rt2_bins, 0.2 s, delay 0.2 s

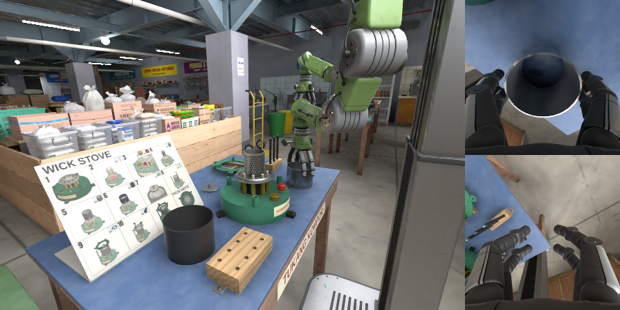R 381 -473 1059, 0 1 -100, -57 -82 0, 37, tips 18 -27 147, 18 26 147, -18 27 146, -18 -27 147. L 295 -109 838, -1 0 -100, 67 -74 -1, 125, tips 19 71 146, 18 -70 147, -18 -70 147, -18 70 147. Base. Camera 49 854 1186, 50 -82 -28, -86 -51 -4

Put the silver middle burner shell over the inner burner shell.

0 128 128 128 128 128 128 180 128 128 128 128 128 128 128 128 128 128 128 128 128 128 128 128 128 128 75 128 122 129 128 138 129 128 138 129 128 119 129 128 128 128
